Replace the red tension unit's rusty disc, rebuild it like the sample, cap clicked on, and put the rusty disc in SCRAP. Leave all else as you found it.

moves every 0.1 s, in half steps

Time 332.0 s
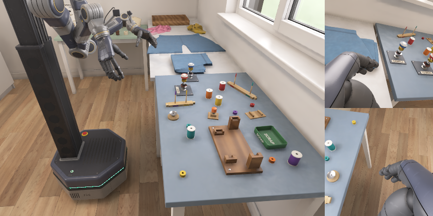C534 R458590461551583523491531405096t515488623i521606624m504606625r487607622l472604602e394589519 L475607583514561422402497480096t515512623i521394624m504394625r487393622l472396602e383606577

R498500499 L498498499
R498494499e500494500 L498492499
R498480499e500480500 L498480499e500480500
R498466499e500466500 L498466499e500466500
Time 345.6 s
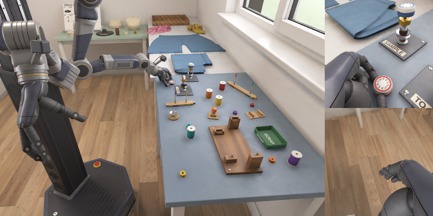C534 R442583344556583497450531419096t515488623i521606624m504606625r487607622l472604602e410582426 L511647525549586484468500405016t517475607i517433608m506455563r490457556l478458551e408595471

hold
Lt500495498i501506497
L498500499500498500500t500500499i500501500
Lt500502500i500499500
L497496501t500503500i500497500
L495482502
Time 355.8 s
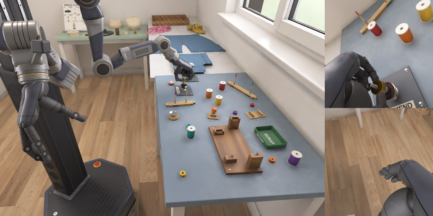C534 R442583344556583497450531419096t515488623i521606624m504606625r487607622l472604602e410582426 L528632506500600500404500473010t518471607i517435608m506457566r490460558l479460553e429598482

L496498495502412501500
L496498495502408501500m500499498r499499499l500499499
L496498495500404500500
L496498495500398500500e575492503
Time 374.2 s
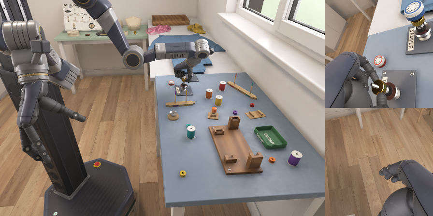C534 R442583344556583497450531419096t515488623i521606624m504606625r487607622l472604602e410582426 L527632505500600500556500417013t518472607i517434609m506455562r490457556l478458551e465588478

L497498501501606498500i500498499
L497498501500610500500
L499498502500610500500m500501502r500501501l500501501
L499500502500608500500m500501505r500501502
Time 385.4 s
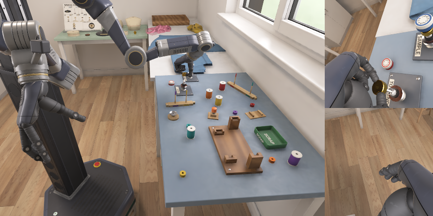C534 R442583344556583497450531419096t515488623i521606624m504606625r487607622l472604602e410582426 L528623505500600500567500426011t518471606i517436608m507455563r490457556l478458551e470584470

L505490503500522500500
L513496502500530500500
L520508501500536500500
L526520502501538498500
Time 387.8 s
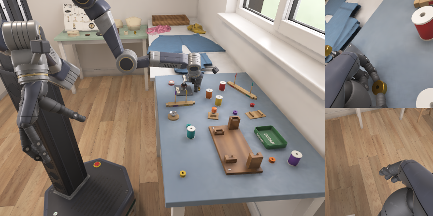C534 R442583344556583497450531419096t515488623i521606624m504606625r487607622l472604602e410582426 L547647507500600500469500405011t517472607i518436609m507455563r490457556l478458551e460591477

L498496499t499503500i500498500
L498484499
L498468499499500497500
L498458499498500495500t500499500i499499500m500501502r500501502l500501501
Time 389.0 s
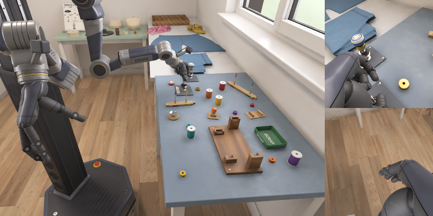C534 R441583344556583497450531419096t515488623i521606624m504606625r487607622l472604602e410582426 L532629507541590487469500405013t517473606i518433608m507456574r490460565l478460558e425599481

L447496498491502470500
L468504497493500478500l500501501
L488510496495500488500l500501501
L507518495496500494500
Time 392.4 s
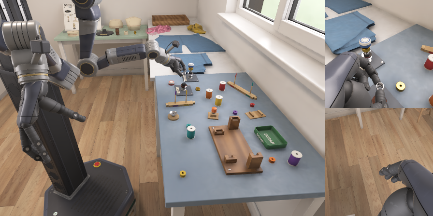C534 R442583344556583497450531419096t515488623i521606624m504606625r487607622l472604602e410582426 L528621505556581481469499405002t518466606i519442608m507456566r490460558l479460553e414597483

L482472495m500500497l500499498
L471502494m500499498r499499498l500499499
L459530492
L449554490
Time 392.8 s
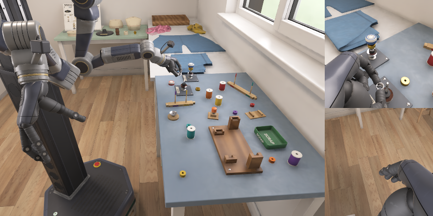C534 R442583344556583497450531419096t515488623i521606624m504606625r487607622l472604602e410582426 L521624504556581481469499405003t518466606i519442608m507455563r490459556l478459551e408596484

L441572488r500498499l500499499
L443576489
L451568490
L467554494
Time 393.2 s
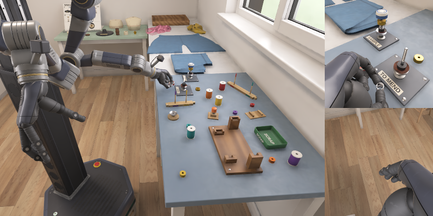C534 R441583344556583497450531419096t515488623i521606624m504606625r487607622l472604602e410582426 L510639502556581481469499405003t518466606i519442608m507455563r490457556l478458551e396591486

L481540497
L492528498
L497520501
L500512500
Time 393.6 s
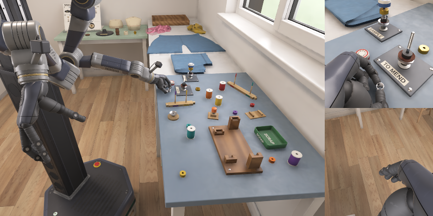C534 R442583344556583497450531419096t515488623i521606624m504606625r487607622l472604602e410582426 L509645502556581481469499405003t518466606i519442608m507455563r490457556l478458551e394591486

L498504499
hold
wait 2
Lt500498499i500503499
Lt499500500i500501500
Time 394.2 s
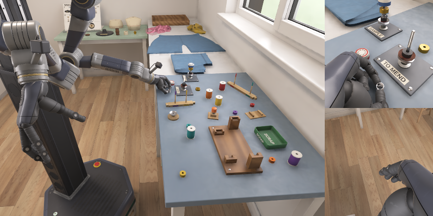C534 R442583344556583497450531419096t515488623i521606624m504606625r487607622l472604602e410582426 L509646501556581481469499405003t518466606i519442608m507455563r490457556l478458551e394591486

Lt500502500i500498500
L497496501500498500500t500504501i500497500
L495484502t501504500i500496499
L492470503t500506500i499493500m500501503r500501502l500501501
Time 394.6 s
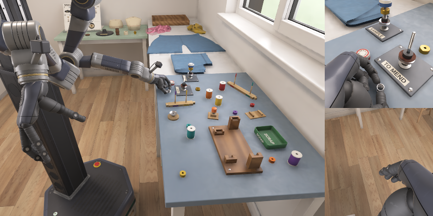C534 R442583344556583497450531419096t515488623i521606624m504606625r487607622l472604602e410582426 L509644502556581482470499405008t518470607i519439608m507455563r490457556l478458551e394591486

L492466503t500503500i499494500m500501506r500503503l501502505
L497466505t499502500i499496500m500500506r500501505l500501504
L520466510m500500506r500501503l501502504
L545468514502500501500m500500505r500499504l501501504
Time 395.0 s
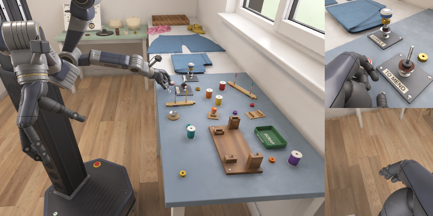C534 R441583344556583497450531419096t515488623i521606624m504606625r487607622l472604602e410582426 L510637503556581482470499405014t517473606i518433608m507456570r490459560l478460555e394591486

L563472517501502503500r500499504l501501504
L570476518m500500502r500499503
L554488512r500500502l500500502
L534502504502500501500r500501501
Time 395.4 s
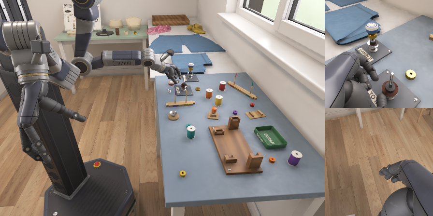C534 R442583344556583497450531419096t515488623i521606624m504606625r487607622l472604602e410582426 L523633506554582481469499405014t517473606i518433608m507456574r490458564l479461559e408596484

L521514499r500501501
L516520495r500501501
L514524494
L514522494
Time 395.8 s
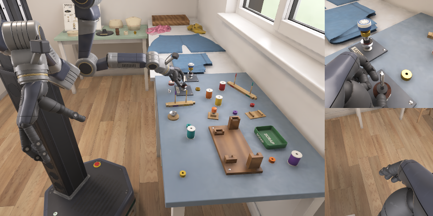C534 R441583344556583497450531419096t515488623i521606624m504606625r487607622l472604602e410582426 L528637506554582482469500405014t517473606i518433608m507456574r490459566l479461560e413597483

L508512497
hold
hold
Lt500496501i500503501
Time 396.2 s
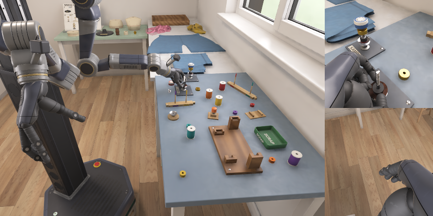C534 R441583344556583497450531419096t515488623i521606624m504606625r487607622l472604602e410582426 L529638505554582482469500405014t518473606i518433607m507456574r490460566l479461560e414597483

Li500504501
Lt500496500i500505500
Li500505500
Lt499500500i500505500
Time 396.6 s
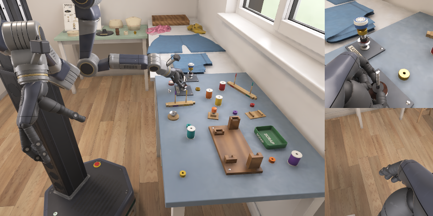C534 R441583344556583497450531419096t515488623i521606624m504606625r487607622l472604602e410582426 L529638505554582482469500405008t518470606i518438608m507456574r490460566l479461560e414597483

Lt499501500i500501500
Lt500498499i501502499m500500498r500500499l500500498
Lt500495498i501503498m500500497r500500497l501500497
L496500500t500495498i501504498m500500497
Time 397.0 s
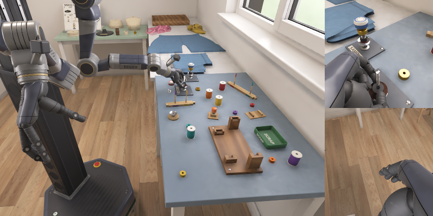C534 R441583344556583497450531419096t515488623i521606624m504606625r487607622l472604602e410582426 L529638505554582482469500405007t518469606i519439607m507456572r490460564l479461558e414597483

L496492500t500494498i501506498m500500497r500500497l501499497
L497480501t500496499m500500497r500500497
L498460499t500498499i500504498m500500497l500500498
L498446499i500503498m500500497r500500497l500500498
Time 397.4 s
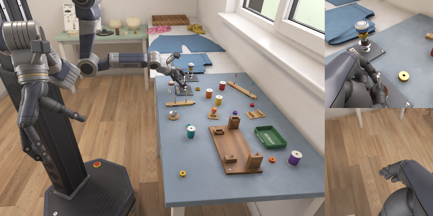C534 R442583344556583497450531419096t515488623i521606624m504606625r487607622l472604602e410582426 L529634505554582482469500405006t518469606i518439608m507456568r490460561l479460555e414597483

L498436499r500499498l500499498
L500430500l500499499
L504430500t500499499
L511436501
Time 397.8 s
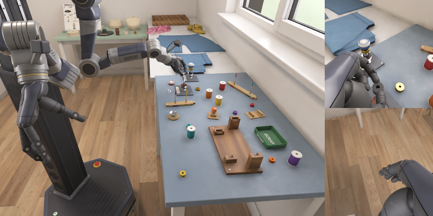C534 R441583344556583497450531419096t515488623i521606624m504606625r487607622l472604602e410582426 L530620505554582482469500405006t518468606i518438608m507456566r490459559l479459553e417598482

L526460502
L541490503
L556524504
L569546506
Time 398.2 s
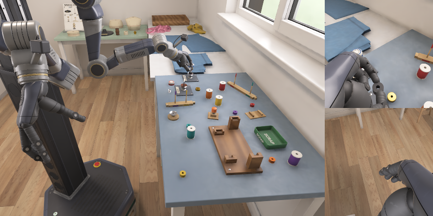C534 R442583344556583497450531419096t515488623i521606624m504606625r487607622l472604602e410582426 L539617506554582482469500405006t518468606i518438608m507456566r490459559l479459553e427599480

L577558508i501504498
L580564505t500498499i501505498
L580566505t500497499i501506498m500500499r499499499l500500499
L578566506m500499498r499499498l500499499
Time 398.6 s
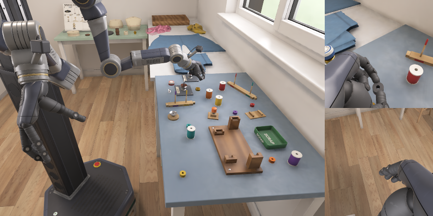C534 R442583344556583497450531419096t515488623i521606624m504606625r487607622l472604602e410582426 L557631508554582482469499405006t518468606i518438608m507456566r490459559l479459553e443597479

L567558505t500496498i501507497m500499498l500499498
L553550502t500495498m500499498r500499498
L530538502
L511528501m500500499
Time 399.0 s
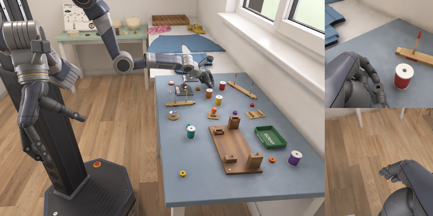C534 R442583344556583497450531419096t515488623i521606624m504606625r487607622l472604602e410582426 L569642509554582482469499405007t518469606i518439608m507455564r490457556l478458551e455593478

L500520500t500496498i501506497
L496516498t500498499i501504498
L498508499t500499499m500500501r500500501l500500501
L498502499m500501502r500501502l501501502
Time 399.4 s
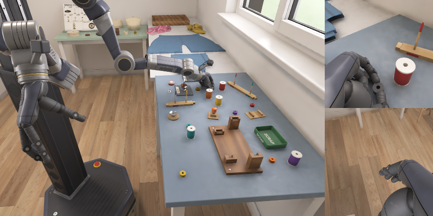C534 R441583344556583497450531419096t515488623i521606624m504606625r487607622l472604602e410582426 L569646508554582482469500405007t518469606i518439608m507455563r490457556l478458551e456593478

Li500504498m500501503r500501502
hold
Li500503499
Lt500499500i501501500m500500499
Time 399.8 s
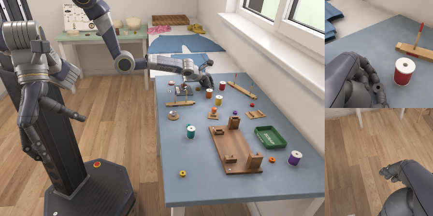C534 R442583344556583497450531419096t515488623i521606624m504606625r487607622l472604602e410582426 L569646508554582482469500405006t519469606i518439608m507456566r490458558l479459553e456593478

Lt500501500i501499500r500500499
L498498499500498500500t500503500i500498500
L497496501t500504501i500497499
L495482502t500505501i500496500
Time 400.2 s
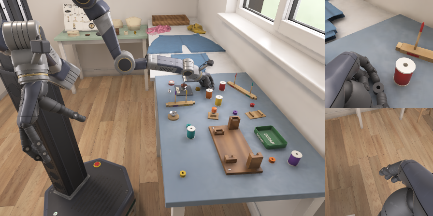C534 R442583344556583497450531419096t515488623i521606624m504606625r487607622l472604602e410582426 L569646509554582482470500405010t519472607i518436608m507456565r490458558l479459553e456593478

L490468502t499510501i499489500m500500504r500500502l500501502
L485462499t498508501i498491500m500500506l500502503
L478464500t498505499m500500506r500501506l501502503
L458468499501500503500m500500505l501501503
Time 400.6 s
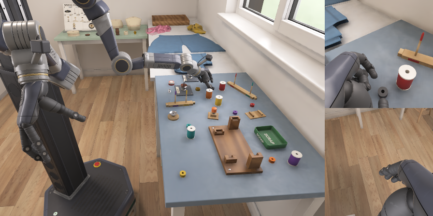C534 R442583344556583497450531419096t515488623i521606624m504606625r487607622l472604602e410582426 L566639509554582482470500405024t517481608i517426608m507456571r490459561l479461556e452594478

L434472497t500500499r500501505
L411476497503502504500r500500502
L396480496502502505500r500500501l500500501
L391482493502500505500m499500501r500500501l500500501
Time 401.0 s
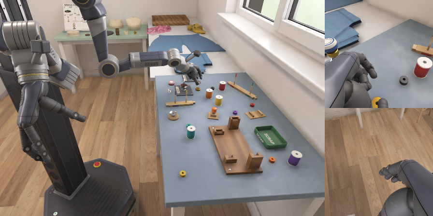C534 R442583344556583497450531419096t515488623i521606624m504606625r487607622l472604602e410582426 L548634508551584483469500405025t517481607i516426608m507456573r490460565l479462558e435598479

L394486493502500505500
L409492494502502505500l500499501
L429496495500502504500
L455502495
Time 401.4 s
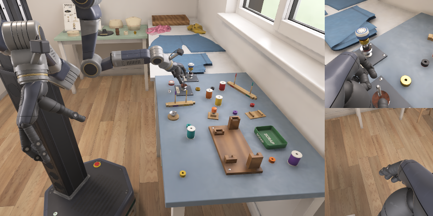C534 R441583344556583497450531419096t515488623i521606624m504606625r487607622l472604602e410582426 L528632507548586484469500405025t517481607i516426608m506456574r490460566l479461559e417598482

L480510494501500503500
L500518496
L511524497
L513526496
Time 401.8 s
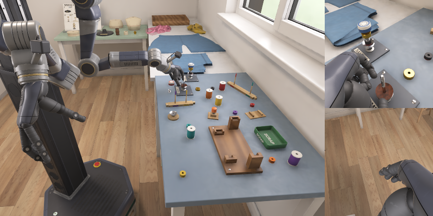C534 R442583344556583497450531419096t515488623i521606624m504606625r487607622l472604602e410582426 L527636506547587484469500405025t517481607i516426608m506456574r490460566l479461559e416598483

L512522495
L505512498
hold
hold
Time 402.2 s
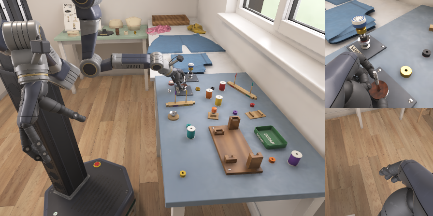C534 R442583344556583497450531419096t515488623i521606624m504606625r487607622l472604602e410582426 L529639506547587484469500405025t517481607i516426608m506456574r490460566l479461559e417598482

hold
Lt500495500i501505500
hold
Li500505500
Lt500497500i500505500
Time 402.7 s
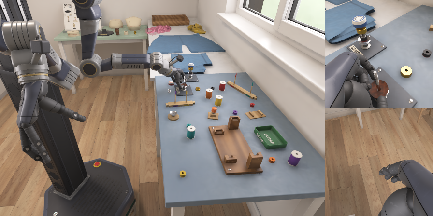C534 R442583344556583497450531419096t515488623i521606624m504606625r487607622l472604602e410582426 L529639506547587484469500405018t517477607i517431608m506456574r490460566l479461559e417598482

Li500505500
Lt500502499i500501499
L498500499t500500499i501502499m500500499r500500499
Lt500498498i501503498m501500497r500500497l500500498
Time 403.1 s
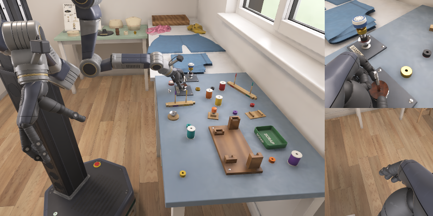C534 R442583344556583497450531419096t515488623i521606624m504606625r487607622l472604602e410582426 L529639506547587484469500405017t517477606i517433608m506456574r490460566l479461559e417598482

L498494499t500497499
L498486499t500496499i500505498m500500497r500500497l501500497
L498470499m500500497r500500497
L498452499t500499499i501504499m500500497r500500497l501499498
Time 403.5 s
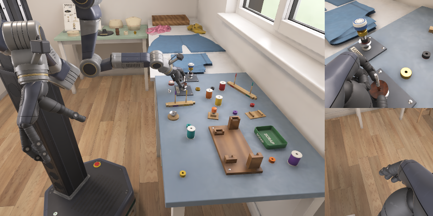C534 R442583344556583497450531419096t515488623i521606624m504606625r487607622l472604602e410582426 L529636505547587484469500405016t517476607i517433608m506456570r490460562l479461556e417598482

L498442499i501504499m500500497l500499498
L498442499r500499498
L497448501
L499460502499502497500
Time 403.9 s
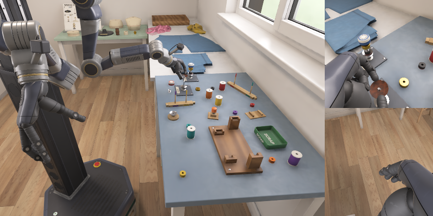C534 R442583344556583497450531419096t515488623i521606624m504606625r487607622l472604602e410582426 L529624505547587484469500405016t517476606i518433608m506456567r490459560l479460554e419598482

L501460498497508496500
L502448492498514495500
L508446480498516495500
L518456464496520494500
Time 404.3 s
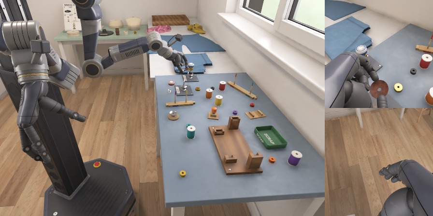C534 R441583344556583497450531419096t515488623i521606624m504606625r487607622l472604602e410582426 L530614503548585479461500408016t517476606i518433608m506456567r491459560l479460554e421598481

L531472444496522491500
L541488424496522491500
L548502412495524493500
L549506408495524493500
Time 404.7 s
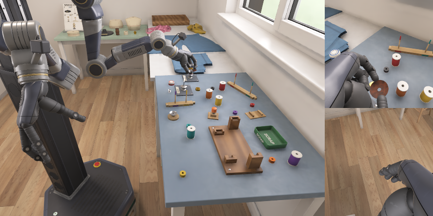C534 R442583344556583497450531419096t515488623i521606624m504606625r487607622l472604602e410582426 L539611488548581468445499416016t517476606i518433608m506456567r491459560l479460554e426599481

L549506408496524491500t499498499
L549506408496524491500i500505498m500500499r499499499l500500499
L546506416493522492500t500497499i501506498m500499498r499499498l500499498
L541508424494520495500t500496499m500499498
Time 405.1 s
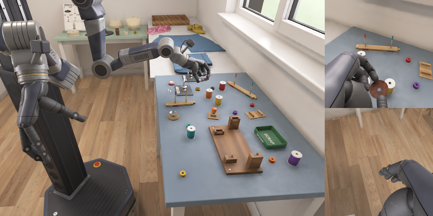C534 R442583344556583497450531419096t515488623i521606624m504606625r487607622l472604602e410582426 L550613467546577456431500428016t517476607i517433608m506456566r490458559l478459553e433598479

L531510444496516495500i501507497m500499498r500499498l500499498
L519512463496512495500t500495498m500500498r500499498
L508510480497508496500t500496498m500500498
Lt500498498i501504498m500500499
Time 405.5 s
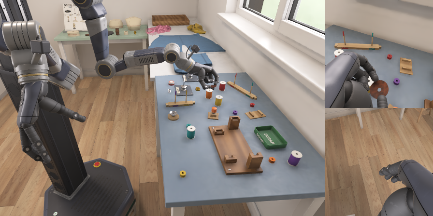C534 R442583344556583497450531419096t515488623i521606624m504606625r487607622l472604602e410582426 L555615458544574449424500435016t517476607i517433608m506455563r490457556l478458551e437598478

Lm500500501r500500501l501501501
Lm500500502r500500502l501501502
Lt499499499m500501503r500501502
B503499500
